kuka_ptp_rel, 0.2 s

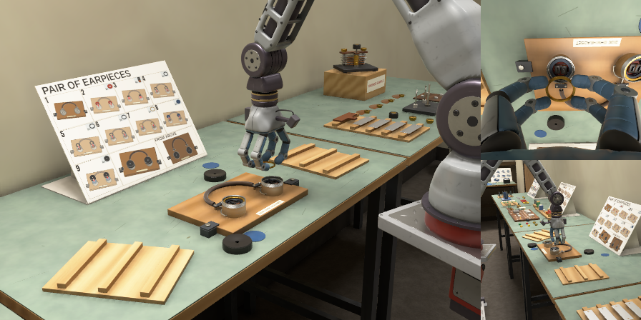R joints 76 31 118 -1 31 -95, 385 -469 897, -1 0 -100, 94 33 -1, 31, tips 18 -25 130, 18 23 130, -18 23 131, -18 -24 131. Torso joints 428. Camera 1047 502 1336, -49 -80 -34, -85 53 -2

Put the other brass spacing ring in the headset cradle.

PTP_REL {A1 0.09, A2 0.32, A3 2.10, A4 -0.06, A5 -2.42, A6 -0.02}
GRIP(16.5)
